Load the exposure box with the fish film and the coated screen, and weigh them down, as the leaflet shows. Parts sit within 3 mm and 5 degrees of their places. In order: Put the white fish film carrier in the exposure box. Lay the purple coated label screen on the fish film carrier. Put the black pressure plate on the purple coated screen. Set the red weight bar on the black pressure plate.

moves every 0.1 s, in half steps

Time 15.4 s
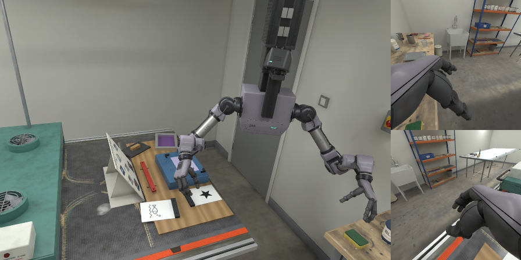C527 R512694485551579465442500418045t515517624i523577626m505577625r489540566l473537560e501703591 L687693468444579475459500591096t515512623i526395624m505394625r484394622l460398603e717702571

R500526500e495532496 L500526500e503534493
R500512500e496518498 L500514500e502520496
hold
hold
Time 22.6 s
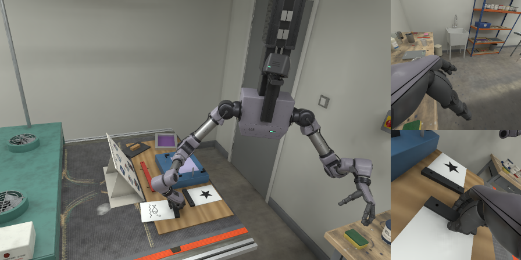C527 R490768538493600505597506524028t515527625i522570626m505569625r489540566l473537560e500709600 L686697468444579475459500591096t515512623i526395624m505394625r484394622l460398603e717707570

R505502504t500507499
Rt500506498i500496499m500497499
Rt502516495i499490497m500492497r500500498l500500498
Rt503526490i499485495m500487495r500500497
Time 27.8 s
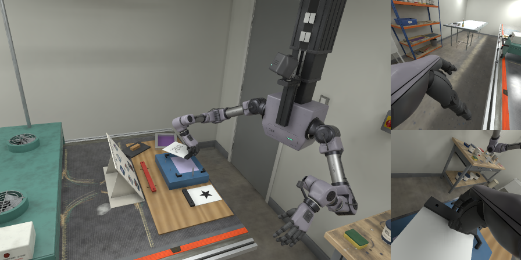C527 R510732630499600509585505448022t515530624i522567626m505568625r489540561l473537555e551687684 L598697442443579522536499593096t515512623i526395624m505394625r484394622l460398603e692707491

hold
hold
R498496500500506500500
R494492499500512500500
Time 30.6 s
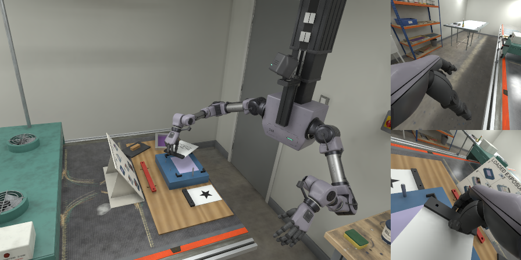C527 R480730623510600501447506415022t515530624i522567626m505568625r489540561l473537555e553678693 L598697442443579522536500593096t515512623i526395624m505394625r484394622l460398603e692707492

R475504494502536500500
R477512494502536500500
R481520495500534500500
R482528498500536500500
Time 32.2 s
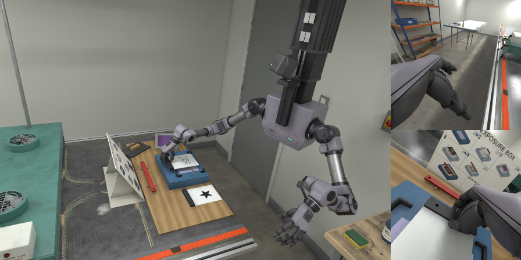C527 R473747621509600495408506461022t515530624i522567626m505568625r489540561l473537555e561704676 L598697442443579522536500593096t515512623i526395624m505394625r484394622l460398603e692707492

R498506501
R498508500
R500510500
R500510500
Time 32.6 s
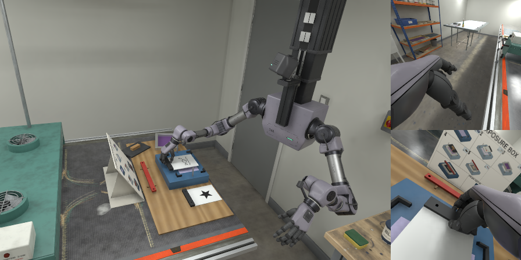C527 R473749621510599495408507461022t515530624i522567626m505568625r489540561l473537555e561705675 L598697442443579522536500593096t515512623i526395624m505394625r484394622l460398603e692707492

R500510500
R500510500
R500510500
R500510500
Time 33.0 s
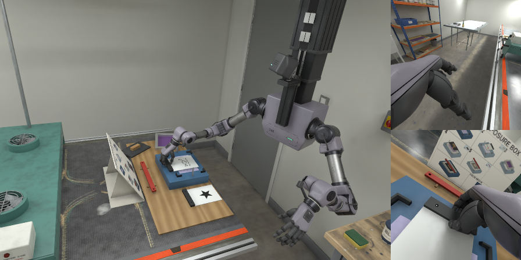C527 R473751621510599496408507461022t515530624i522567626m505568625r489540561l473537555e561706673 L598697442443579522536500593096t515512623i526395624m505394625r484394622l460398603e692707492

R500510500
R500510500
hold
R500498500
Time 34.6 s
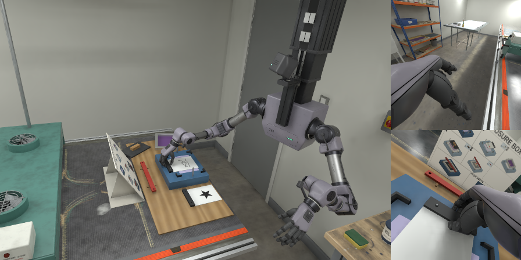C527 R472753621510599496408507461027t515527625i522569626m505569625r489540561l473537555e562707673 L598697442443579522536500593096t515512623i526395624m505394625r484394622l460398603e692707492

Rt500492500i501506500m500508500r500500501l500500501
Rt500489500i501507500m500511500r500500503l500501503
Rt500492500i500504500m500511500r500500504l500501504
Rt500497500m500509501
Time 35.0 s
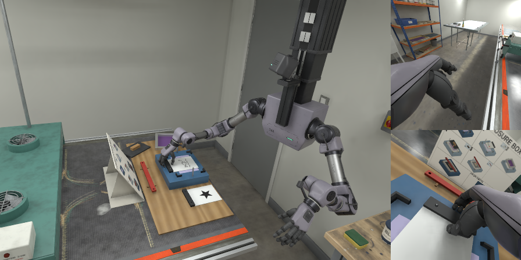C527 R472753621510599496408507461042t515519625i523575626m505576625r489540563l473537557e562707673 L598697442443579522536500593096t515512623i526395624m505394625r484394622l460398603e692707492

Rr500500502
R500498500l500500501
R500486498
R500468498
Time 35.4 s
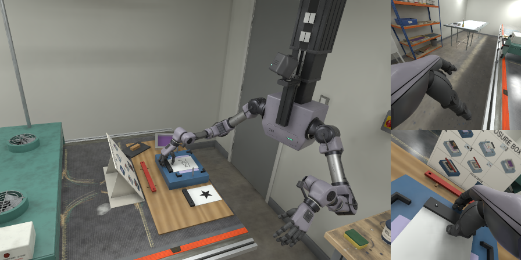C527 R472752621510599496408507461046t515518625i523576626m505582625r489540566l473537559e561706673 L598697442443579522536500593096t515512623i526395624m505394625r484394622l460398603e692707492

R500444500m500496500
R500430502m500494500
R500428500m500493500
R500440500
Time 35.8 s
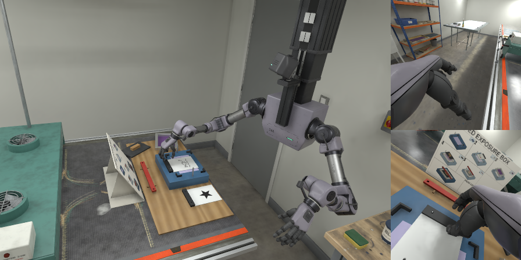C527 R472740621510599496408507461044t515518625i523576626m505579626r489540566l473537559e558699679 L598697442443579522536499593096t515512623i526395624m505394625r484394622l460398603e692707492

R500456500
R500472500
R500486498
R500496500
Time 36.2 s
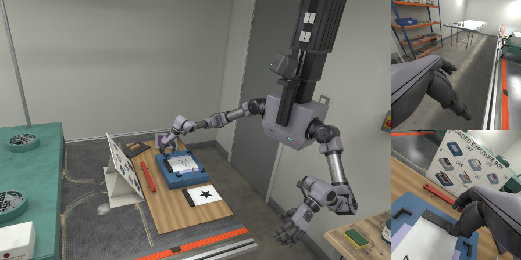C527 R472731621510599496408507461043t515518625i523576626m505576626r489540566l473537559e555695682 L598697442443579522536500593096t515512623i526395624m505394625r484394622l460398603e692707492

R500500500
hold
B500500499
B501498492
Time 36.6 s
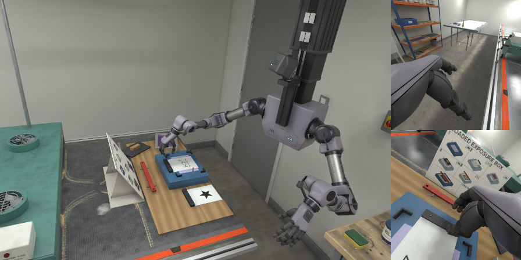C527 R472731621510599496408507461043t515518625i523576626m505576626r489540566l473537559e555694682 L598697442443579522536500593096t515512623i526395624m505394625r484394622l460398603e692707492

B503493480
B504488465
B505484452
B506481443
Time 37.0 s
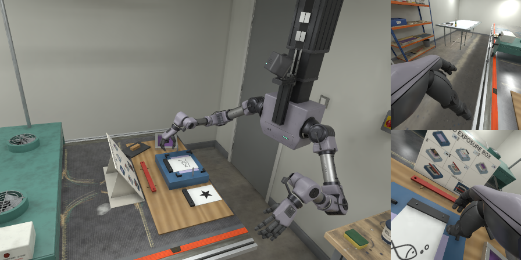C527 R471731641509599495405507470043t515518625i523576626m505576626r489540566l473537559e560694693 L579697450445579528545499589096t515512623i526395624m505394625r484394622l460398603e677707491

B508477434
B508476430
B508476427
B507477429
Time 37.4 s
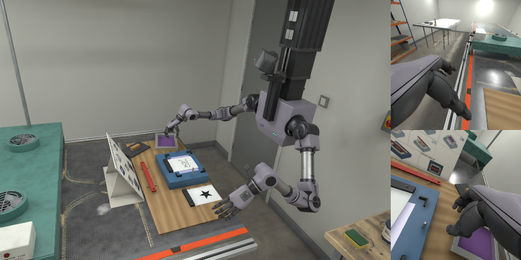C527 R475731684508599493401507491043t515518625i523576626m505576626r489540566l473537559e573694717 L540697475452579539563499578096t515512623i526395624m505394625r484394622l460398603e645707494

B507478435
B506481444
B505485454
B504489465
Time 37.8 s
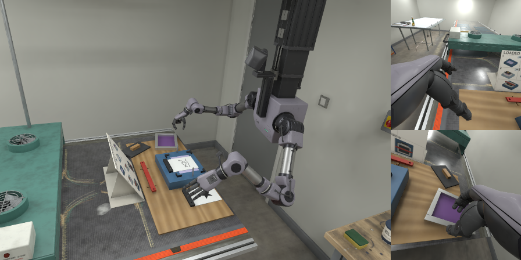C527 R486731719506599491401507509043t515518625i523576626m505576626r489540566l473537559e588694734 L513697502460579547575499566096t515512623i526395624m505394625r484394622l460398603e619707502

B503493480
hold
hold
hold
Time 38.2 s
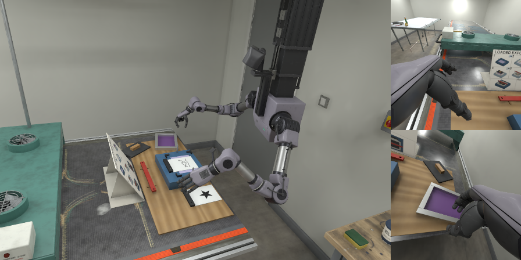C527 R489731726506599491401507512043t515518625i523576626m505576626r489540566l473537559e591694737 L508697508462579548578500563096t515512623i526395624m505394625r484394622l460398603e614707504

hold
hold
hold
hold
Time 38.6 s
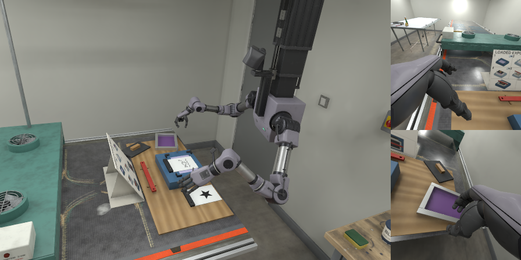C527 R489731726506599491401507512043t515518625i523576626m505576626r489540566l473537559e591695736 L508697507462579548578500563096t515512623i526395624m505394625r484394622l460398603e614707503

R497500503497496503500
R492500507492494509500
R484500511487490514500
R481500512482484518500
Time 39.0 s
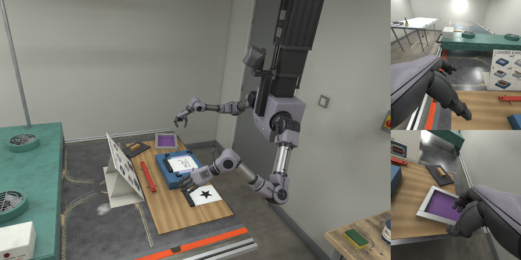C527 R487731727501599486400502507043t515518625i523576626m505576626r489540566l473537559e592691740 L508697507462579548578499563096t515512623i526395624m505394625r484394622l460398603e614707503

R475502516478482519500
R471506521479482521500
R472528519481484520500
R477556515482486516500
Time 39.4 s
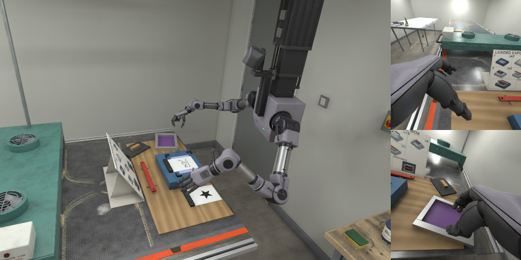C527 R481733730490595470401488494043t515518625i523576626m505576626r489540566l473537559e591688741 L508697508462579548578500563096t515512623i526395624m505394625r484394622l460398603e614707503

R488582508486488510500
R495592504492492509500
R498584501495496506500
R500568500497496503500
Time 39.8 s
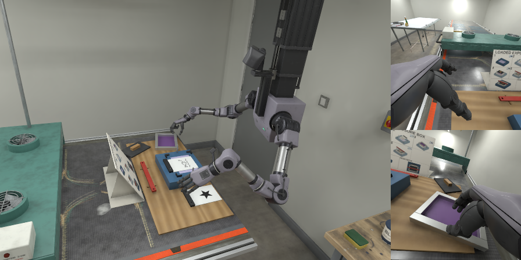C527 R479751731486591462403481489043t515518625i523576626m505576626r489540566l473537559e586697732 L508697507462579548578500563096t515512623i526395624m505394625r484394622l460398603e614707504

R499546502
R499530502498498501500
R501516502
hold
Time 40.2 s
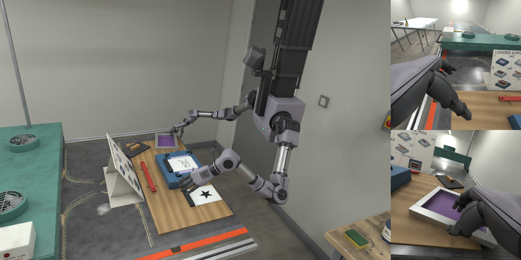C527 R479759731486590460403479487043t515518625i523576626m505576626r489540566l473537559e582699729 L508697507462579548578500563096t515512623i526395624m505394625r484394622l460398603e614707504

hold
R500510500t500502500i500497500m500498500
R499522498t500505500i499494500m500495500
R501532498502502501500m500495500
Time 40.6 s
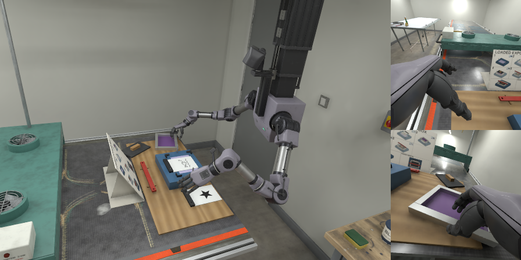C527 R479761731486591460403480487039t515520625i523573626m505574626r489540566l473537559e581700727 L508697507462579548578500563096t515512623i526395624m505394625r484394622l460398603e614707504

R500536500t500505500i499494500m500495500
R500532500500500500500t500505500i499494500m500495500
R500518500t500505500i499494500m500495500
R500508500t500505500i499493500m500494500
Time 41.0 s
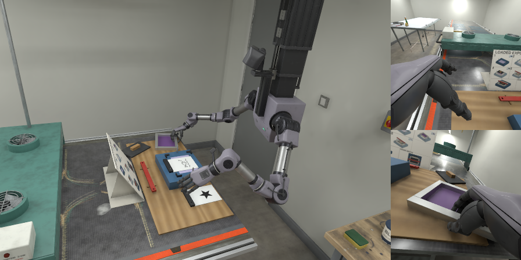C527 R479767731485591460403479488026t516526625i522566626m505567626r489540566l473537559e578702724 L508697507462579548578500563096t515512623i526395624m505394625r484394622l460398603e614707504

Rt499504500i499493500m500494500
Rt498504500i500498500m500494500
Rt498500500i500499499m500494500
Rt499506499i499493498m500497499
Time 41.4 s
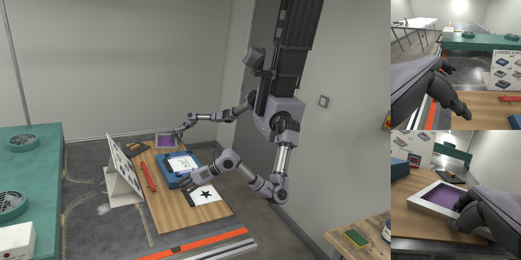C527 R478767731486591461403479488020t516528625i522564626m505562626r489540566l473537559e578702724 L508697508462579548578500563096t515512623i526395624m505394625r484394622l460398603e614707504

Rt500518494i499487496m500492496r500501498l500500498
Rt502529488i499482494m500488493r500500497
Rt503531487i498481493m500486493l500500497
Rr500500497
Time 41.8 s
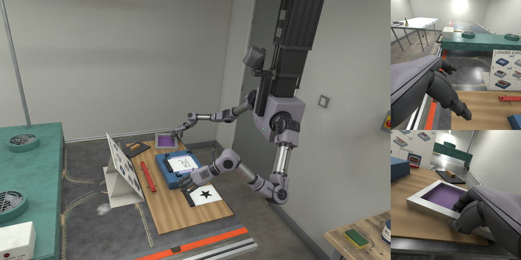C527 R478767731485591461403479488016t516530624i522562626m505561625r489540563l473537557e578702724 L508697507462579548578500563096t515512623i526395624m505394625r484394622l460398603e614707504

Rr500500497l500500498
Ri498481493l500500498
Rr500500497l500500498
hold
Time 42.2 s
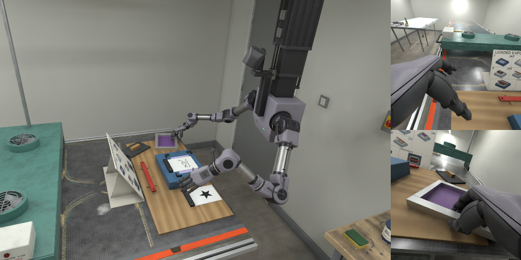C527 R478767731485591461403479488016t516530624i522562626m505561625r489540560l473537555e578702724 L508697508462579548578500563096t515512623i526395624m505394625r484394622l460398603e614707504

Rr500501497l500501498
Rl500499500
hold
hold
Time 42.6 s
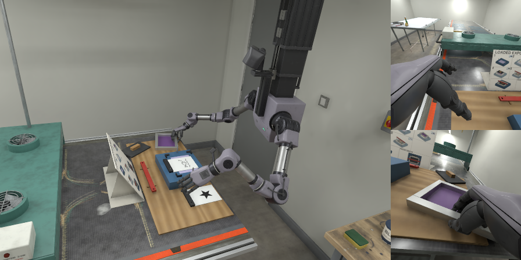C527 R478767731485591461403479488016t516530624i522562626m505561625r488541557l473537554e578702724 L508697508462579548578500563096t515512623i526395624m505394625r484394622l460398603e614707504

hold
hold
hold
hold
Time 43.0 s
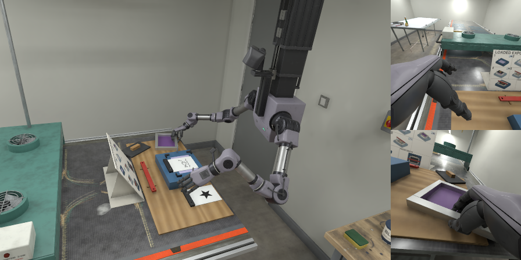C527 R478767731485591460403479488016t516530624i522562626m505561625r488541557l473537554e578702724 L508697508462579548578500563096t515512623i526395624m505394625r484394622l460398603e614707504

hold
hold
hold
R502502499501500504500
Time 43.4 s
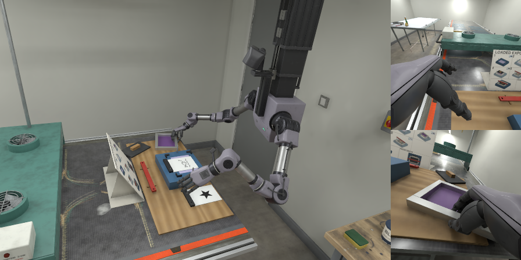C527 R478767731485591460403479488016t516530624i522562626m505561625r488541557l473537554e578702724 L508697508462579548578500563096t515512623i526395624m505394625r484394622l460398603e614707504

R504498501498500509500
R504494501498500515500
R502486501497500518500
R501470502498500513500
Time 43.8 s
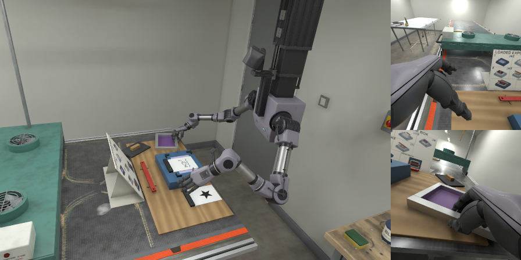C527 R479766731477589459405470488016t517531624i522563626m505562626r488541557l473537554e582701726 L508697507462579548578499563096t515512623i526395624m505394625r484394622l460398603e614707503

R499458502498500509500
R500462500
R500474500
hold
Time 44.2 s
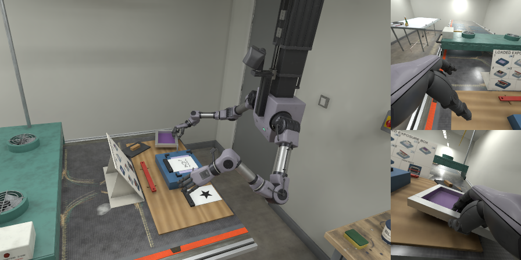C527 R479759731475588459406467488016t517531624i522563627m505562626r488541557l473537554e586699731 L508697507462579548578500563096t515512623i526395624m505394625r484394622l460398603e614707503

hold
R500498500499500504500
hold
hold
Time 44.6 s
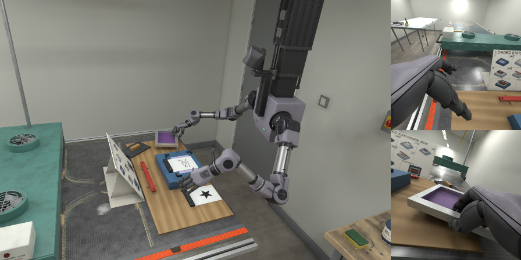C527 R479759731474587459407466488016t517531624i522563627m505562626r488541557l473537554e586699731 L508697507462579548578500563096t515512623i526395624m505394625r484394622l460398603e614707503

hold
hold
R498496501
hold
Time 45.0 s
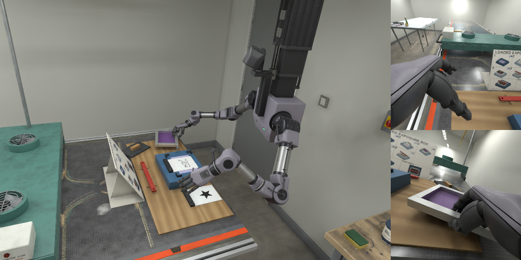C527 R479759731474587459407466488016t517531624i522563627m505562626r488541557l473537554e586699731 L508697507462579548578500563096t515512623i526395624m505394625r484394622l460398603e614707503

hold
R498498501
hold
hold
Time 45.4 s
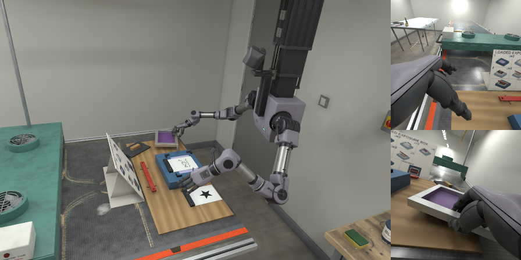C527 R479759731474587459407466488016t517531624i522563627m505562626r488541557l473537554e586699731 L508697507462579548578500563096t515512623i526395624m505394625r484394622l460398603e614707504

R500480500501498502500
R500460500
R498432501501498502500
R499412498499496502500
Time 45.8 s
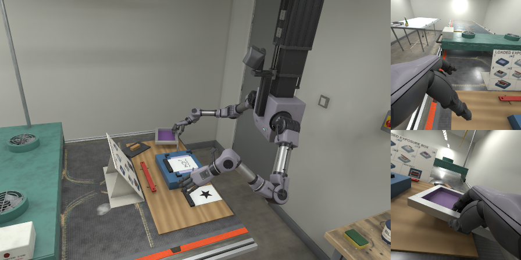C527 R479751731474588459407466487016t517531624i522564627m505562626r488541557l473537554e589696735 L508697507462579548578499563096t515512623i526395624m505394625r484394622l460398603e614707503

R504400491499496502500
R510400478499496502500
R517410458499494502500
R526426438499492502500
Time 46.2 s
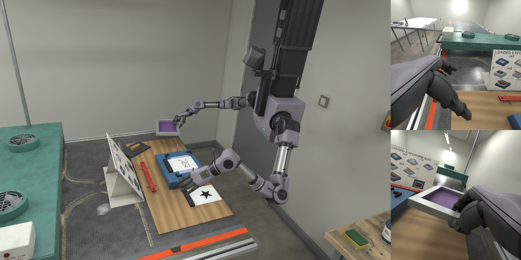C527 R481730726475587458407466484016t517531624i522564627m505562626r488541557l473537554e595681746 L508697508462579548578499563096t515512623i526395624m505394625r484394622l460398603e614707503

R535454419499492502500
R538480410498492501500
R542494400498492501500
R541496398499494502500
